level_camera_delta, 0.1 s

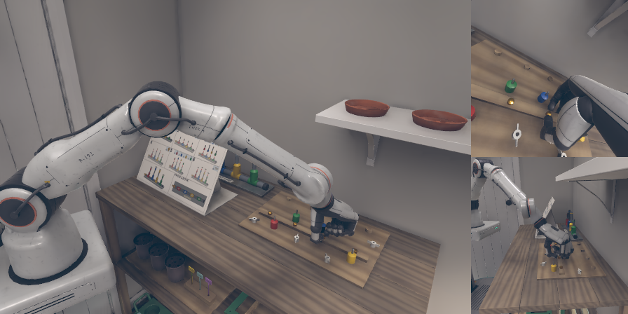R 292 621 748, 0 100 1, 80 0 60, 4, tips 25 48 155, 26 85 157, 8 62 105, -14 57 94, -30 55 84. Base. Camera 639, 1 41 91, 100 -2 0

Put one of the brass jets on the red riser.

R500500500500500500496t500504500i500496500m501500500r501500500l500500500 B500500500
